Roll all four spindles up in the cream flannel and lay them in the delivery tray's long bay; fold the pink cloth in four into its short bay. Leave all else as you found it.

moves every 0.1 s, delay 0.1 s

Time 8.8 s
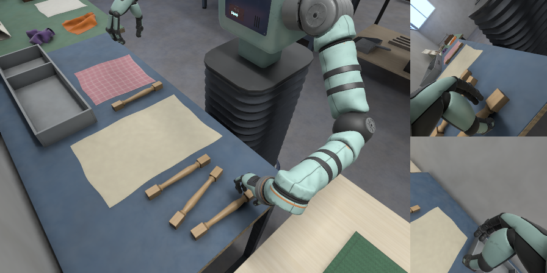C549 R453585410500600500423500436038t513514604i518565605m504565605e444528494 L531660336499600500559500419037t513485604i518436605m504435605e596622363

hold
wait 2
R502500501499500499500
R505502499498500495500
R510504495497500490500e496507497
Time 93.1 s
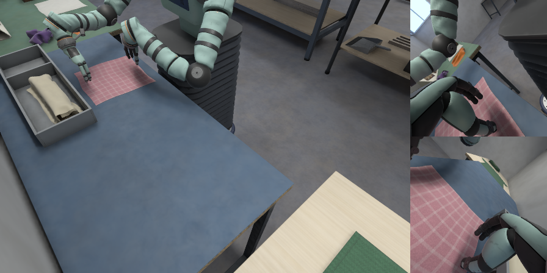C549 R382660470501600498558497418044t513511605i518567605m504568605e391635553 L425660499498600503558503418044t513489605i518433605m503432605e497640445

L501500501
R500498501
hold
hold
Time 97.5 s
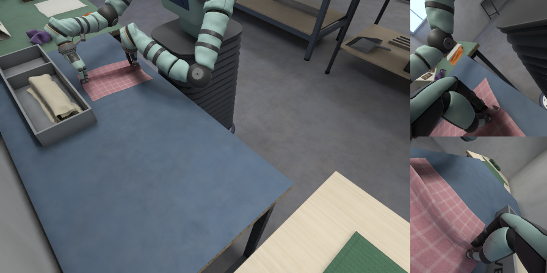C549 R380663468501600498558497418000t512527605i515538604m503539606e391635553 L423663499498600502557503418000t512476604i517464603m504465604e497641446

hold
R501498501
R501494501499500499500 L501495501499500499500
R501487501496500497500 L501488500496500498500
R501476500492500495500 L500476500492500495500
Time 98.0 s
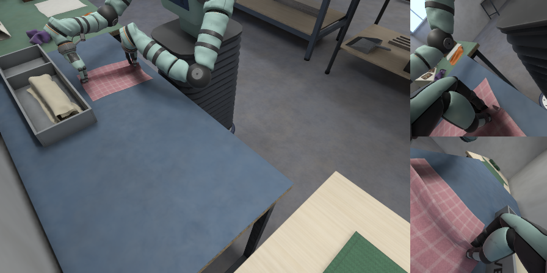C549 R381660468504600495557494418000t512527606i515538604m503539606e390635553 L423661498500600500557500418000t513475604i517464603m504465604e494639444

R501464500489500492500 L500463501489500492500
R501456501486500490500 L501456501486500490500
R501454501485500489500e498499501 L501454500485500489500e457440489
R501461501487500491500t502521493 L501460500488500491500
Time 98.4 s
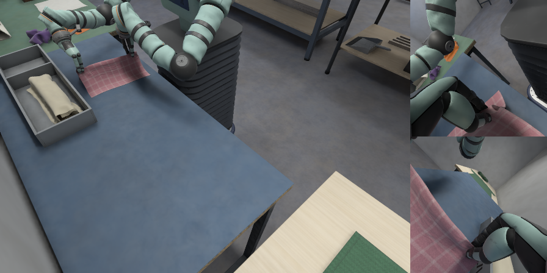C549 R381645467515597479555474421000t512526606i515538604m503538606e389634555 L424645498512598483556479420000t513475604i517464603m504465604e477616437

R501473500491500494500 L501472500492500494500
R500486502495500496500 L500486502495500496500
R497500507 L496500507
R491513514 L491513514
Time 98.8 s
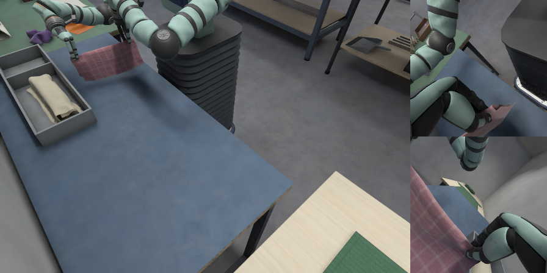C549 R381636468523592468553460425000t513527606i515538604m503538606e388635556 L423636498520594472554465423000t513475604i517464603m504465604e470605438

R486522521 L486522522
R483526526 L483527526
R482528528 L483528528e486525527
R484527526 L484527526e488525528
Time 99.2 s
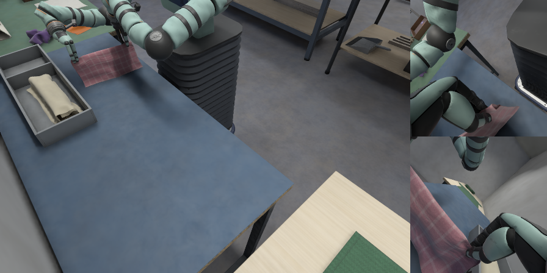C549 R374646477523592467553460425000t513527606i515538604m503538605e388640565 L417646507521594472554465423000t513475604i517464603m504465604e463614448

R485524523 L485525524500500501500e489521526
R486522522 L486523522e490518525
R486522522 L486522522
R486519522 L485520523
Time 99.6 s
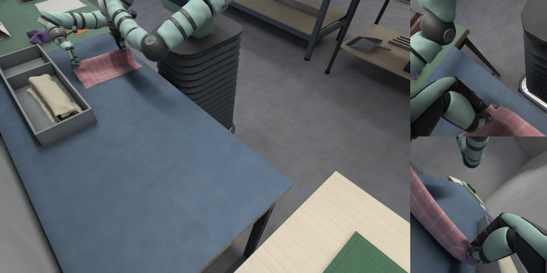C549 R367658488523592467553460425000t513527606i515538604m503538605e389643571 L409658518521593471554464423000t513475604i517464603m504465604e458621459

R485516524 L485517524
R484511525 L485512525
R484507525 L484507526
R486503522 L485504523e487492522
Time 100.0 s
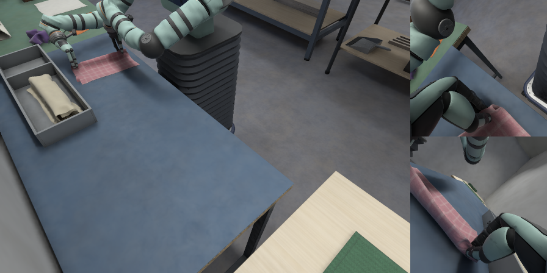C549 R359665498524591467552460425000t514527606i515539604m503538605e387643578 L402665528521593471554464423000t513475604i517464603m504465604e453623471

R489501517 L488502518e488486515
R493500511t500518494i502492497m501497498 L493500511t501488497i500506497m500500499e492489509
Rt500509497i502501500m500505500 Lt501493499i501496501m500492501
Rt499499499i502513502m500514500 Lt500499500i500486502m500487501
